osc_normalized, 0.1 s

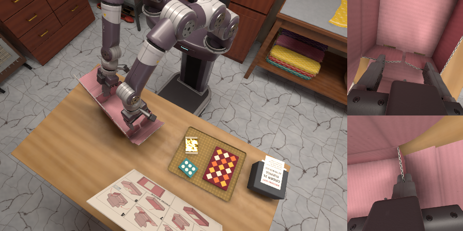R 535 -116 851, 47 -5 -88, -12 -99 -1, 2. L 552 118 882, 2 0 -100, -100 9 -1, 74. Base. Camera 724 433 1656, -34 -24 -91, -61 79 1

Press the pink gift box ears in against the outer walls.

[0.000, 0.000, 0.000, 0.000, 0.000, 0.000, 0.97, 0.000, 0.000, 0.000, 0.000, 0.000, 0.000, -0.59, 0.000, 0.000, 0.000]
